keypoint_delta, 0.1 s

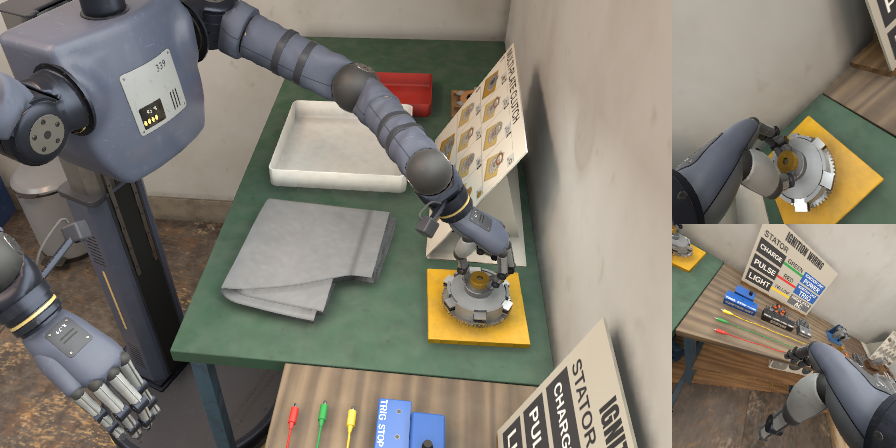R -299 653 443, 0 100 0, 87 0 -49, 96, tips 15 -12 123, 21 106 124, 4 106 125, -13 107 122, -28 104 102. L 220 774 743, 0 100 0, -95 0 30, 25, tips 14 -26 124, 24 -66 125, 6 -66 125, -10 -40 59, -21 -40 53. Camera 1705, -2 65 76, 100 4 0

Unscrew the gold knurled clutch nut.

R500500500 L501500500512500483485501517t505469489i498516495m499517493r500499498l500499498
